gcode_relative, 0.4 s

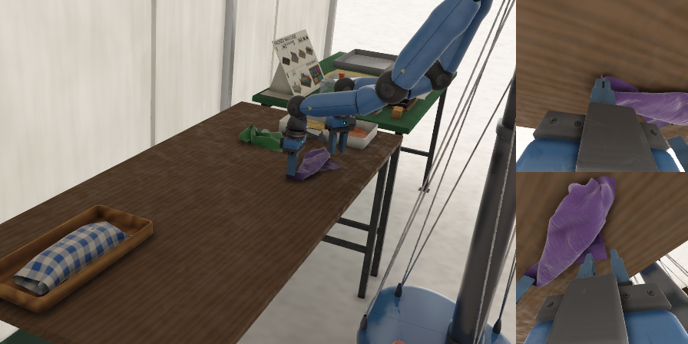R 445 -43 862, 0 0 -100, -64 -77 0, 31. L 539 155 828, 0 0 -100, 2 -100 0, 2. Base. Camera -43 1965 1632, 33 -86 -40, -92 -39 7

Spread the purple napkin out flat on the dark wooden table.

T1 G91 G1 X-0.6 Y10.8 Z-18.1 A0.0 B0.0 C0.0 S34.3
T2 G91 G1 X0.0 Y0.0 Z0.0 A0.0 B0.0 C0.0 S5.4
